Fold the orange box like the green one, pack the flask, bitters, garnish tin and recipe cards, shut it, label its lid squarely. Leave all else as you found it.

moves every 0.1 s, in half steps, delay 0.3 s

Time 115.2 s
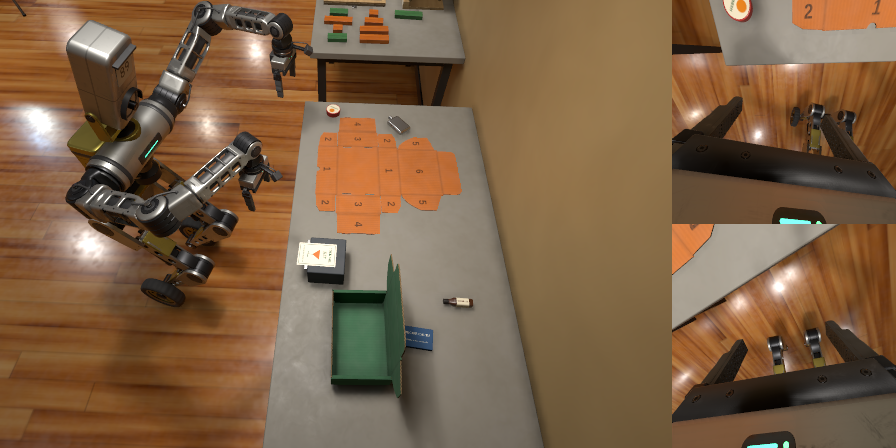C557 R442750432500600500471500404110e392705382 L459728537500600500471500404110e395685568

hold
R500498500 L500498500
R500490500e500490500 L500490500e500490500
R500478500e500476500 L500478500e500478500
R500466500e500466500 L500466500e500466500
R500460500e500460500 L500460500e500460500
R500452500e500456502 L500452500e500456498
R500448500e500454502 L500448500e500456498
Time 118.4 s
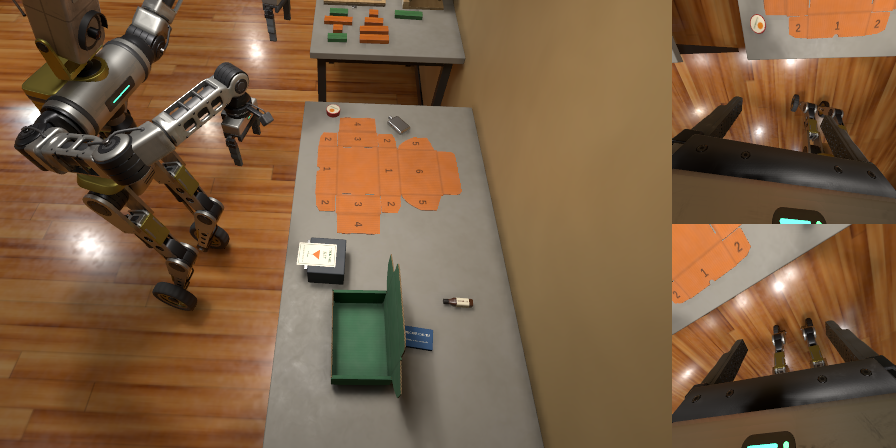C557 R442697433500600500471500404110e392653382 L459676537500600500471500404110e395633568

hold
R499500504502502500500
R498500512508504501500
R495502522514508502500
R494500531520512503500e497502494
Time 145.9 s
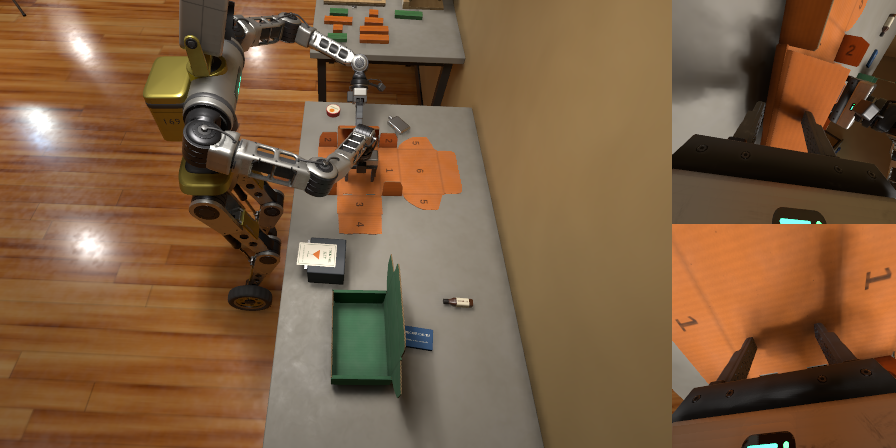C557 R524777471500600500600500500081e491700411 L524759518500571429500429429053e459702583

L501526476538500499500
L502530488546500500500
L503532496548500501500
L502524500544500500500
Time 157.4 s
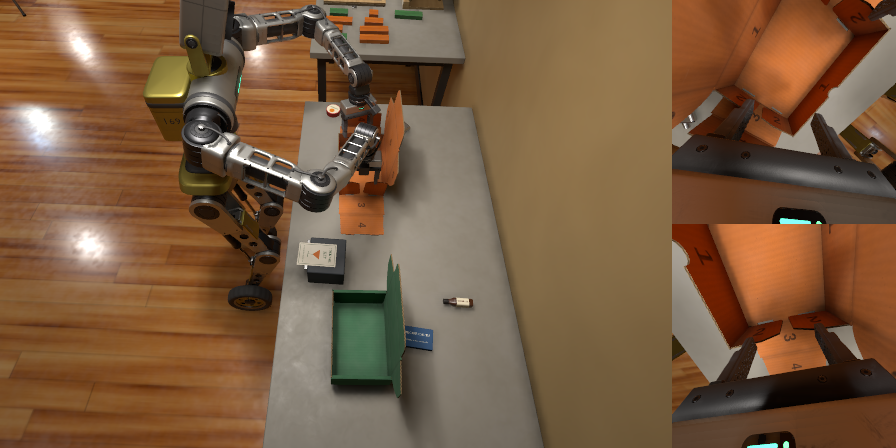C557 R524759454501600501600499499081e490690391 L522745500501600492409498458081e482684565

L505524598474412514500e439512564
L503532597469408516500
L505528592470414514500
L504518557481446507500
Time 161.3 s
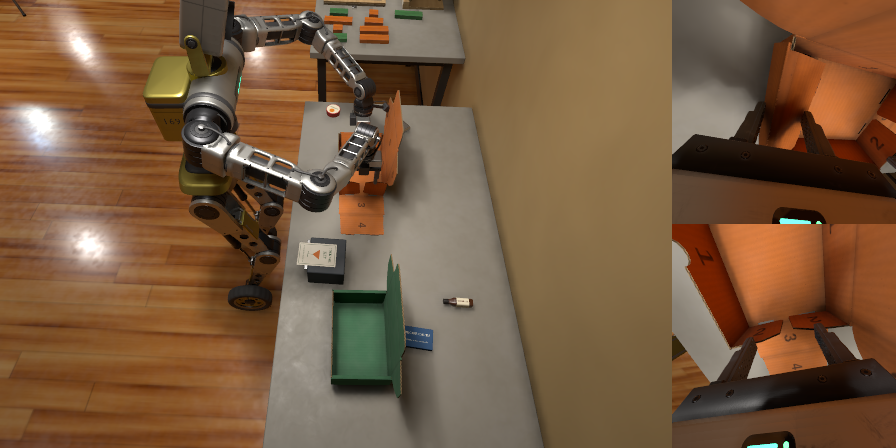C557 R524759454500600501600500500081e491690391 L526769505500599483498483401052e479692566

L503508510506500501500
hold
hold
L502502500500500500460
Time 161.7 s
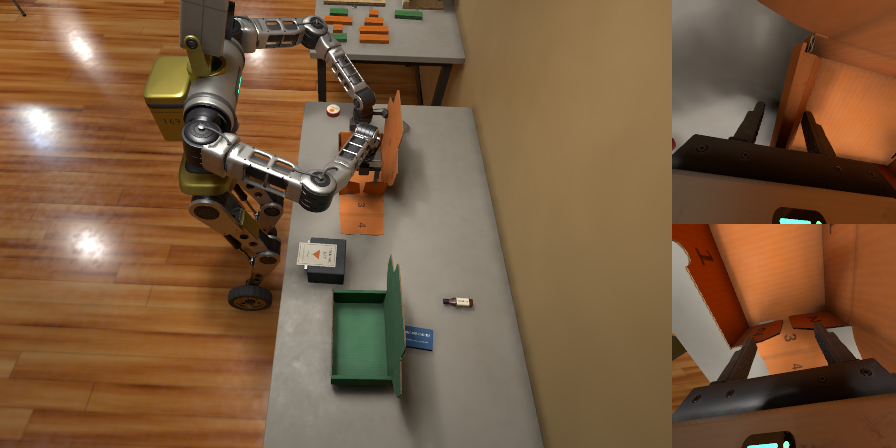C557 R524759454500600501600500500081e491690391 L526775510500600500499500400052e483692560

L502502500500500500460
L502502500500500500460
L501502506502500500484
hold
hold
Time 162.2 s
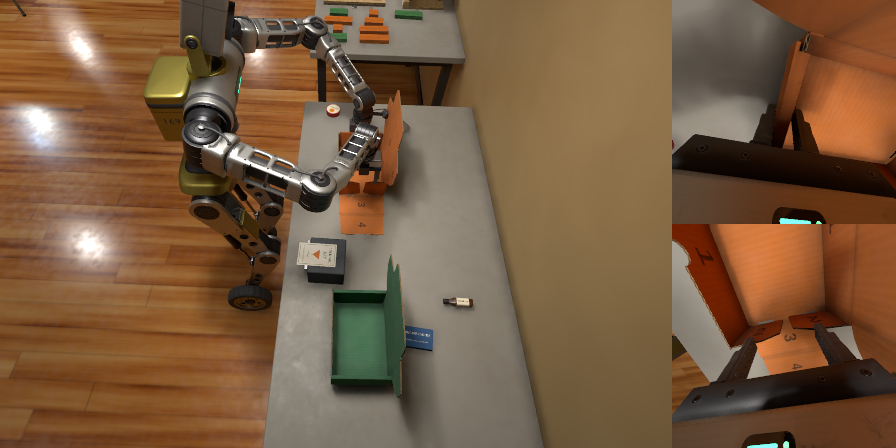C557 R524759454500600501600500500081e491690391 L526774510501600500499500400014e482692561

L501506496500500502500
L501512496
L501522496
L501530496
L501536496
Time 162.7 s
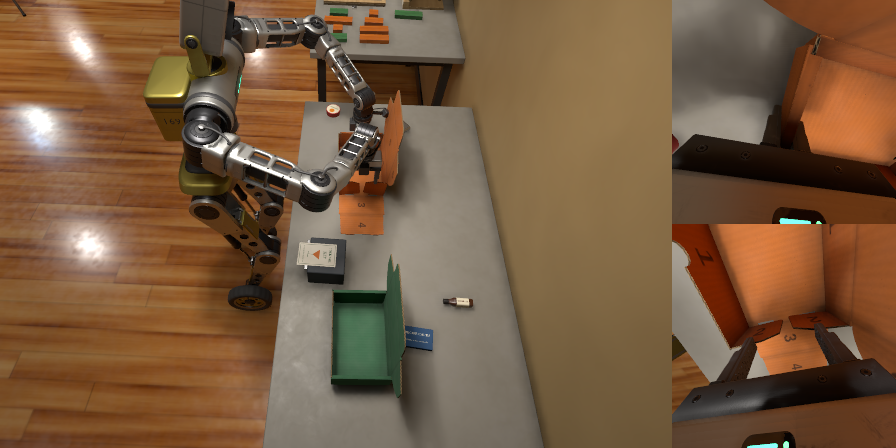C557 R524759454500600501600500500081e491690391 L526774510501600500499500400009e482692561

L499524496
L499510496
hold
R497528494 L499506496
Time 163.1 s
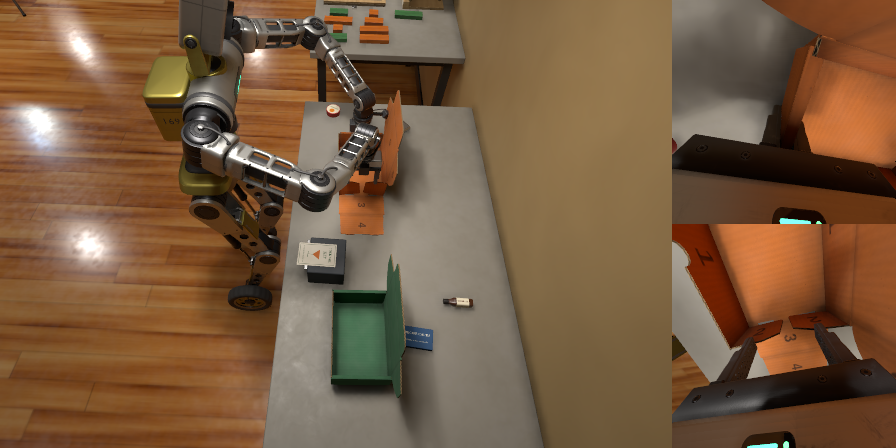C557 R524759454500600501600500499081e491690391 L526776510501600500498500400010e483693560

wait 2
R497528494498500502485 L499506496500500502540
L499506496500500502540
L500504498500500502540
L500502498498500502540
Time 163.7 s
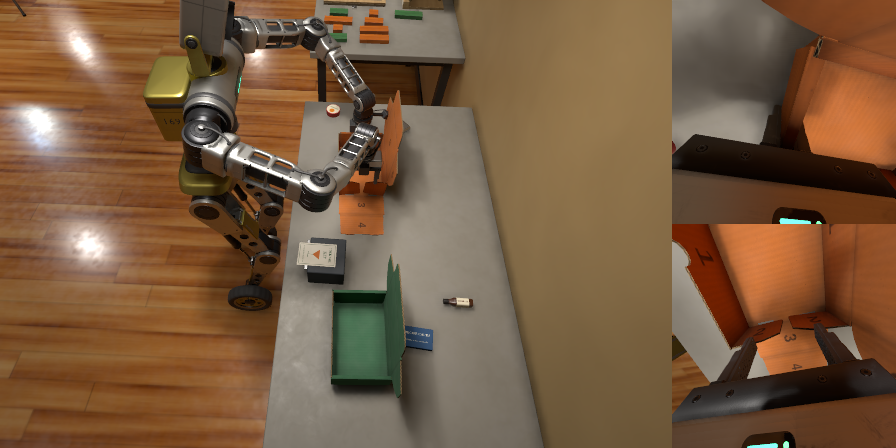C557 R524759454500600501600500499081e491690391 L526776510501600500499500400009e483693560

hold
hold
L501480494
R497522495 L502444482
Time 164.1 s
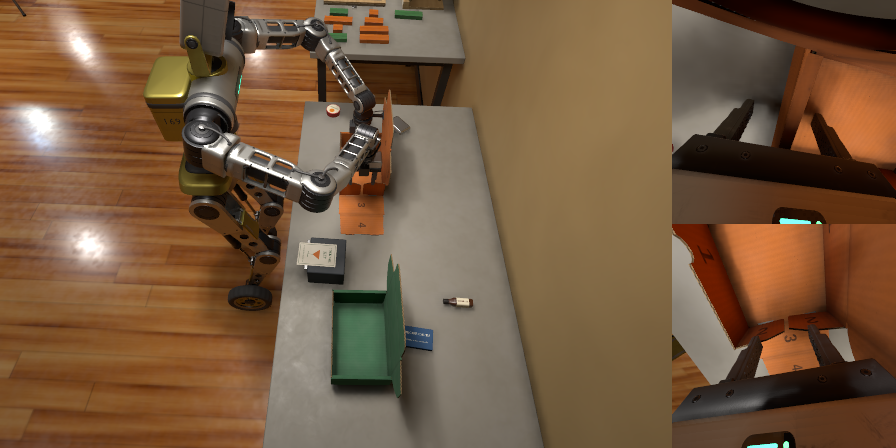C557 R524760454500600501600500499065e490690391 L526777510500600500498500400090e483694560

L504418472e512456498
R497524495 L500416468
L501434464
L502460460
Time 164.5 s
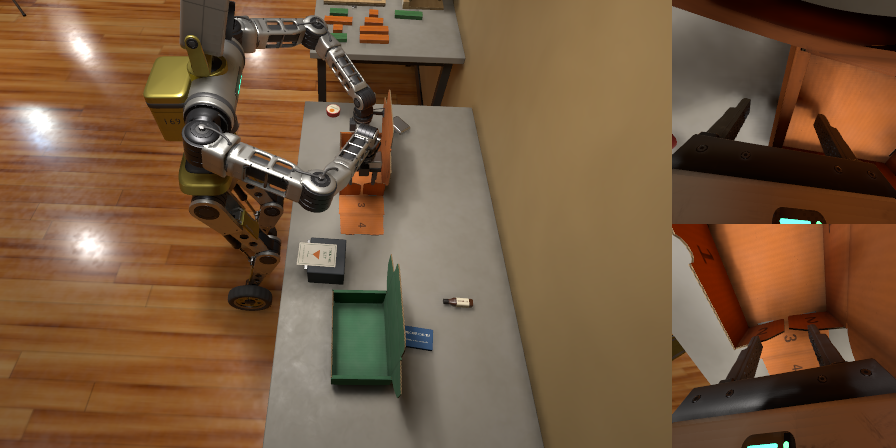C557 R524760454500600501600500499065e490690391 L526771508500600499498499400090e483691560

L501486466
L501506476
L502518488
L503524496
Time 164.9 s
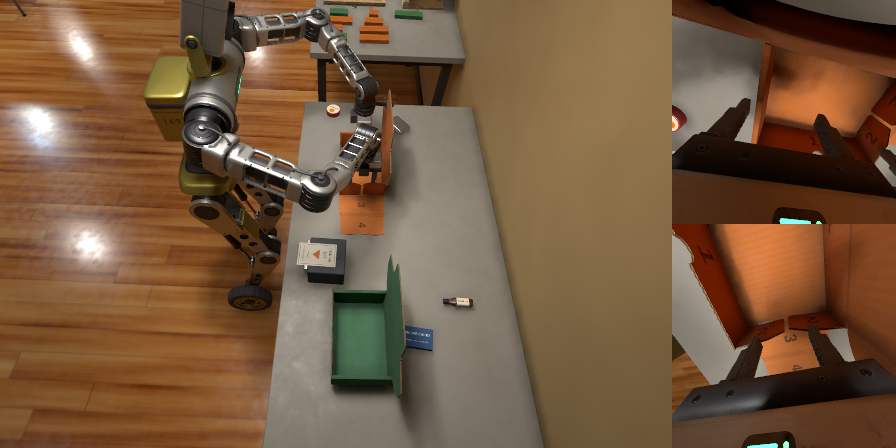C557 R524760454500600501600500499065e490690391 L526756499500600500498500400090e486684557

L502526500
L502534500500500500500
L502536500
L502536502
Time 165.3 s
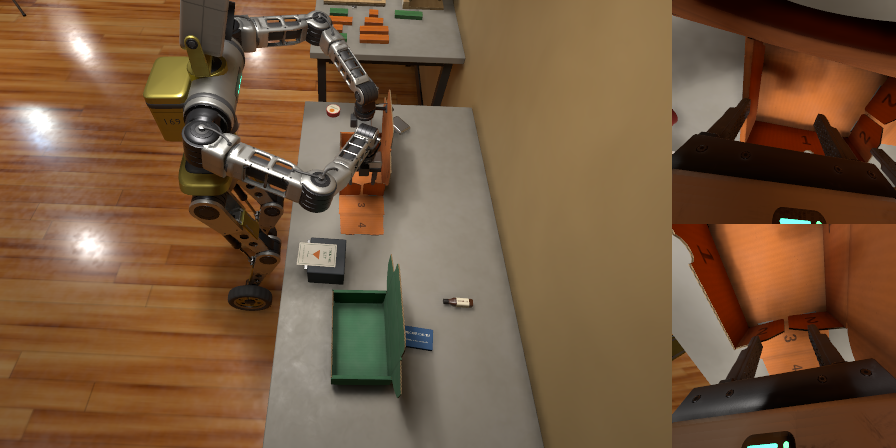C557 R524760454500600501600500499065e491690391 L526758497500600500499500400090e487685555

L502534502
hold
hold
R497486492498506502500 L502506500
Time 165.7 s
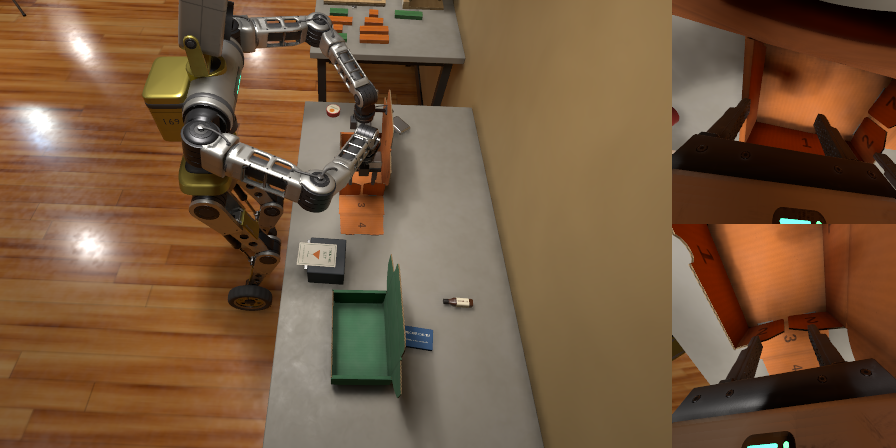C557 R524760454500600501600500499065e491690391 L526759497501600504499504400090e488686553

R496456483498516502500 L501484504e493486521
R502452470498544498500 L501488518494500499500
R503470452498570498500 L500510532498500498500
R504492440500584500500 L499554522500500500500
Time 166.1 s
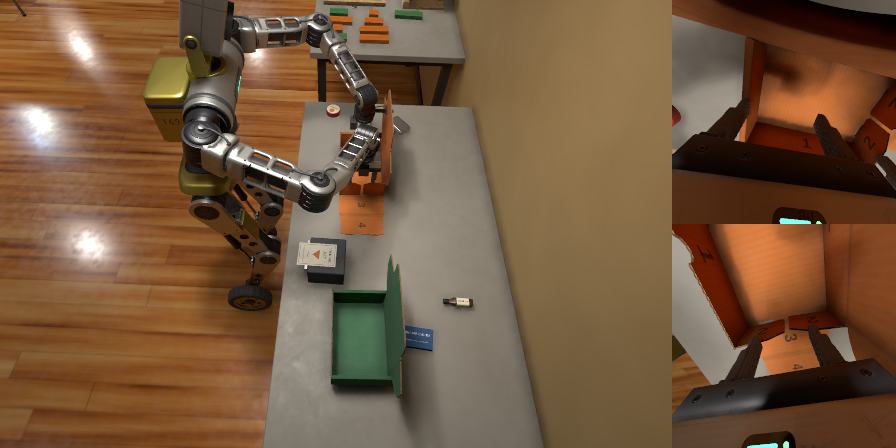C557 R524759453499600500600501498066e490690391 L526759497500600504499504400090e488686553

R505500438500586500500e478498455 L502586502
R503504434498582500500e476496454 L501586490
R502508430498576500500e474500456 L499570490
R501518417496570499500e468500451 L499552492
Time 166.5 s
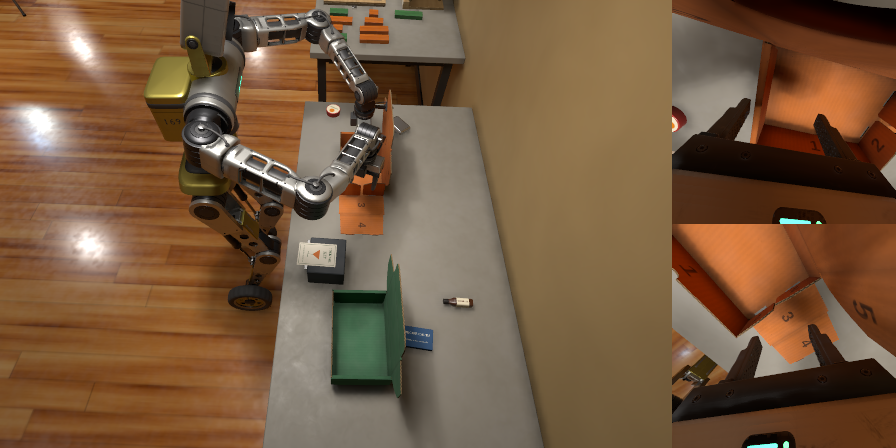C557 R525752442500600500585500447066e486687380 L526764502500600503499503400090e486689555

R501526409494564497500 L501540494
R501530405492556497500 L500528498
R503536404492552499500
R504538402490550499500
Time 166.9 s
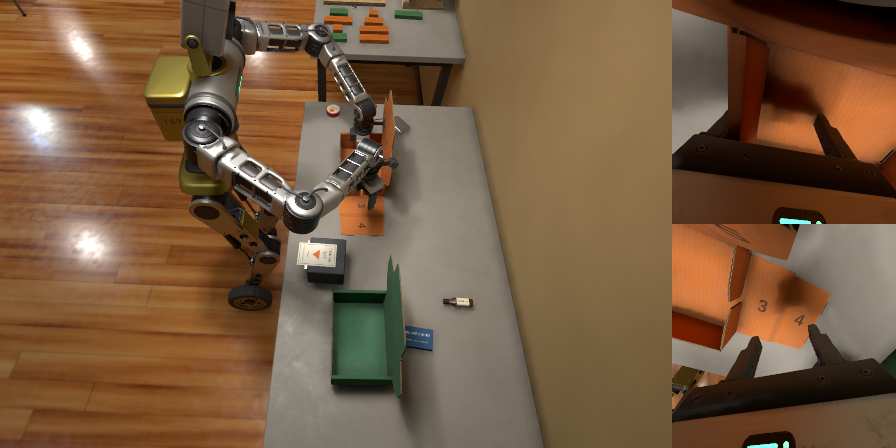C557 R525754428500600498550498413066e482687372 L526777500500600502499502400089e486694552

R501532409492546499500 L498526500
R502520444494528499500
R503508480498510500500
hold
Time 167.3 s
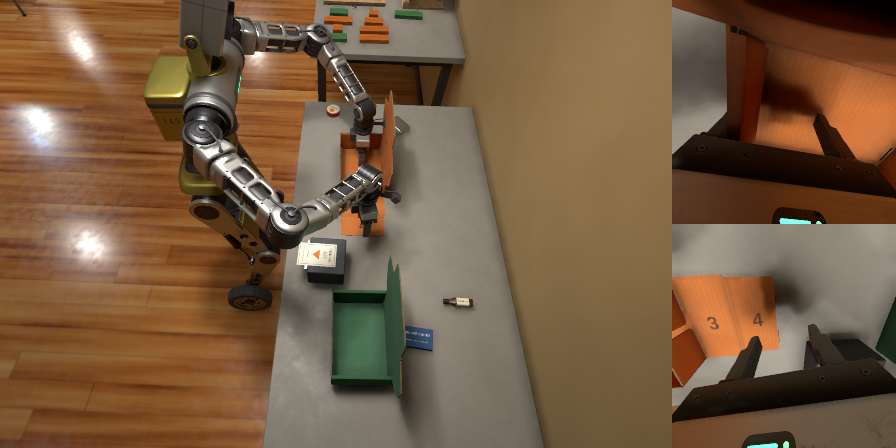C557 R524761405500600491507491401066e472689362 L526777500500600499498500400088e486695553

hold
hold
hold
hold
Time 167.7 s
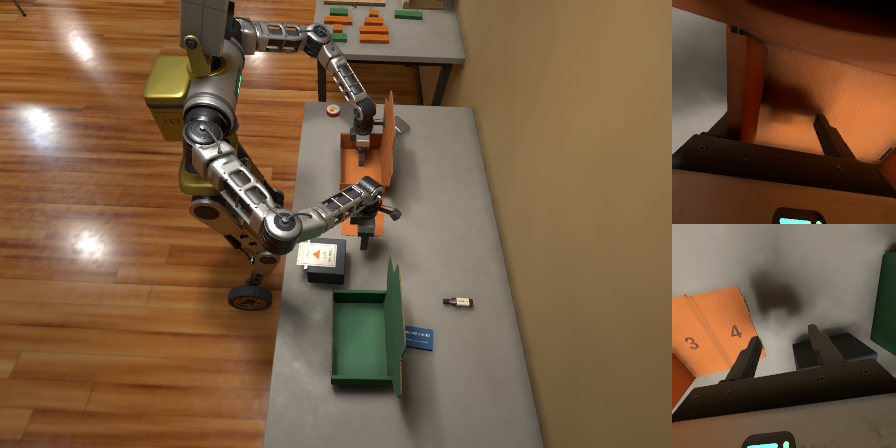C557 R524762400500599490499490401066e471689361 L526777500500600499498499400088e486695553

R506504501
R506506501
hold
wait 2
R504524503500500500487
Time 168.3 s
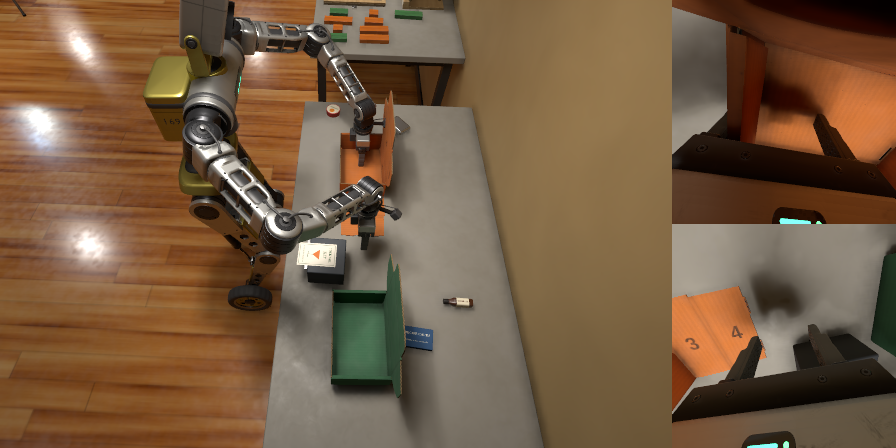C557 R524763401500599490499490401066e472689361 L526777500500600499498499400088e486695553

R503548505
R503558505
R503556506e508518515
R503544506
R501530504
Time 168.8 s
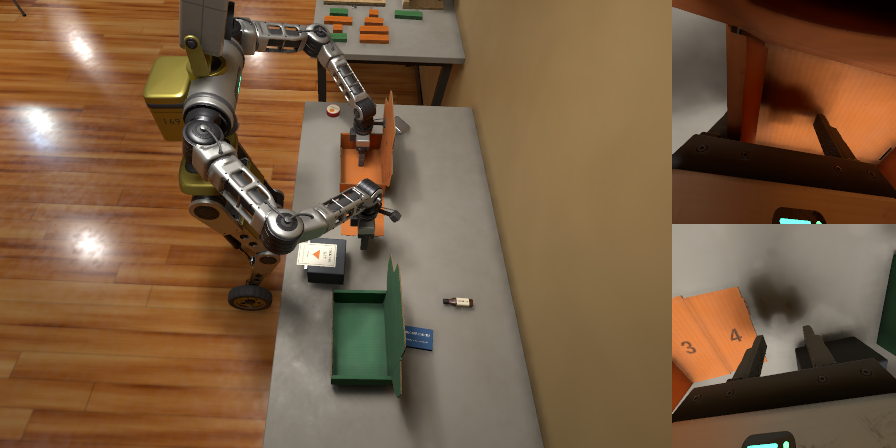C557 R524768401500599490499490401053e472691363 L526777500500600499498499400088e486695553

R503516510
R504506517
R503498519
R502490514504500501500
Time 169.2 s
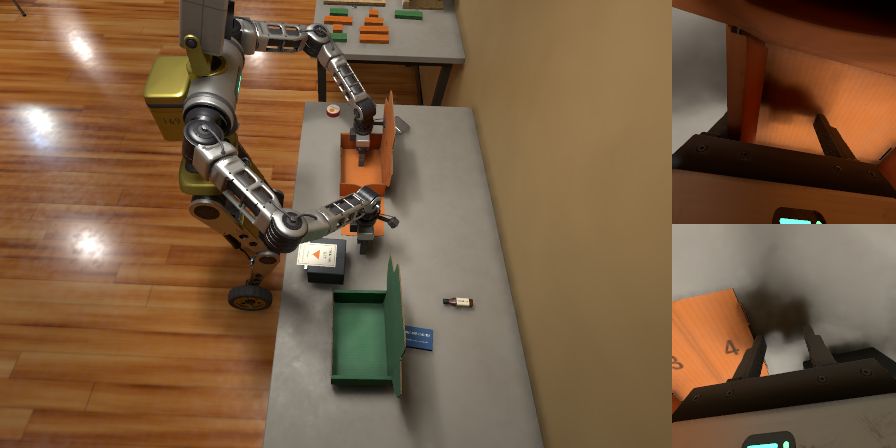C557 R525776402500599489499490401052e474695365 L526777500500600499498499400088e486694553

R502484512518500501500
R502484514536500499500
R501486520553500499500
R503486525561500500500
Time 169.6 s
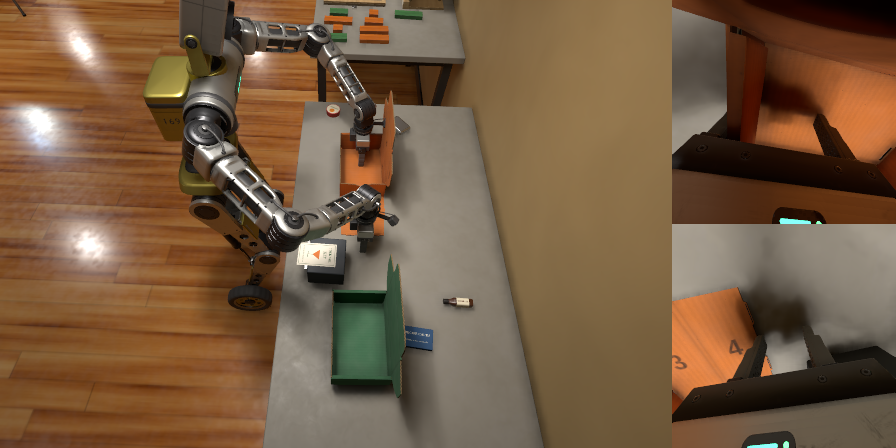C557 R525775404500600490498490400051e473694365 L526777500500600499498499400088e486694553

R502486529559498500500
R503486535553498499500
R503490549540500500500
R503494567530500500500e503512506
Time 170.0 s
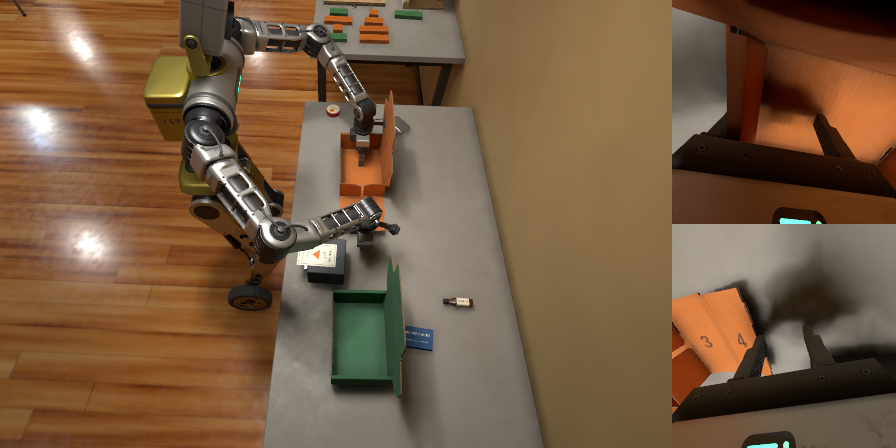C557 R525772405501598521498521402051e466695359 L526777500500600499498499400088e486694553

R503496577524498501500
R504488571524500499500
R504476569526500500500
R503466579530500500500
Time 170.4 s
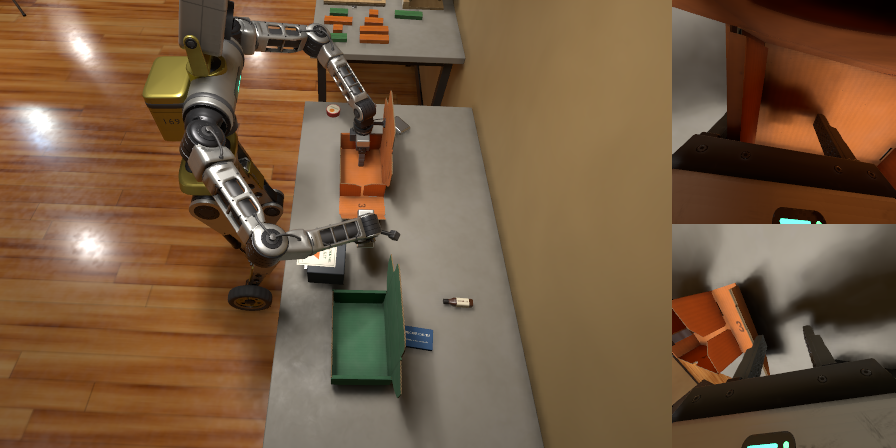C557 R525769414501587549498549413052e463698357 L526777500501600499498499400088e486695553

R504466571524500499500
R505470567518500501500
R505480567512500502500
R505492567
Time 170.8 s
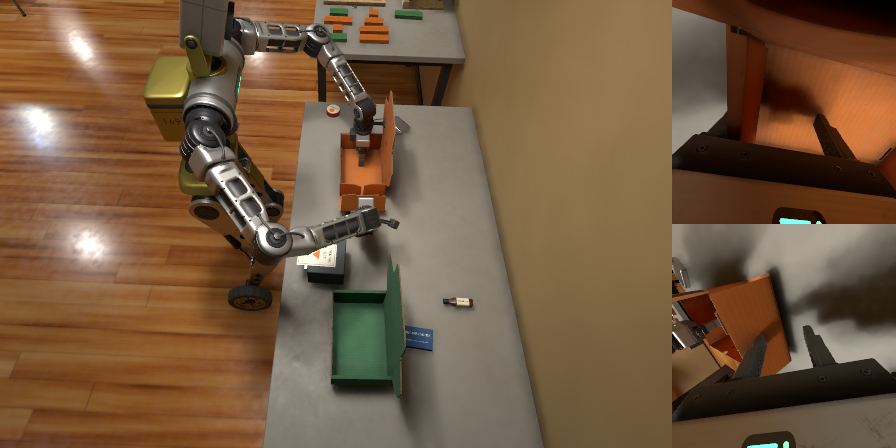C557 R525764429501576564499564424052e465701360 L526777500500600499498499400089e486695553

R503502565496500499500e531496527
R504508561486500500500
R503514553478500501500
R502518543471500502500
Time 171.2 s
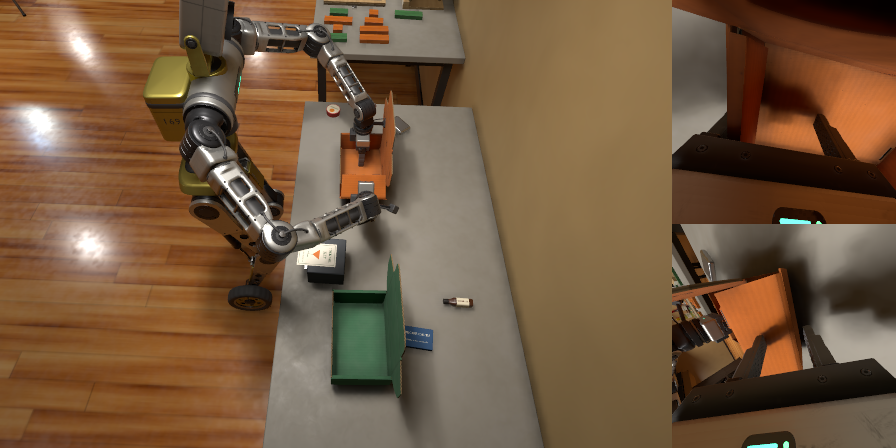C557 R525759443501570571499571430053e468703364 L526777500501600499498499400088e486695553

R502526527462500501500
R502530512455500502500
R502534502453500502500
R504534501451500501500
